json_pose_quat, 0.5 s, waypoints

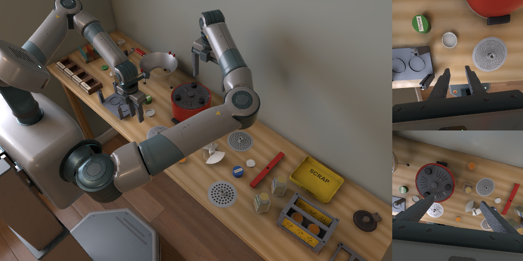R 664 -149 275, 0 0 -100, 0 -100 0, 128. L 455 92 67, 0 -1 -100, 0 -100 1, 42. Base. Camera -91 -701 1117, 48 40 -78, 63 -77 0
{"right": {"position": [0.664, -0.149, 0.275], "rotation": [0.001, 1.000, 0.000, -0.001], "gripper": 0.128}, "left": {"position": [0.455, 0.092, 0.067], "rotation": [0.003, 1.000, 0.001, 0.002], "gripper": 0.042}, "base": [0.000, 0.000, 0.000]}

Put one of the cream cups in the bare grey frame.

{"right": {"position": [0.664, -0.150, 0.275], "rotation": [0.001, 1.000, 0.000, 0.000]}, "left": {"position": [0.523, 0.100, 0.119], "rotation": [0.000, 0.999, -0.053, 0.000], "gripper": 0.058}}
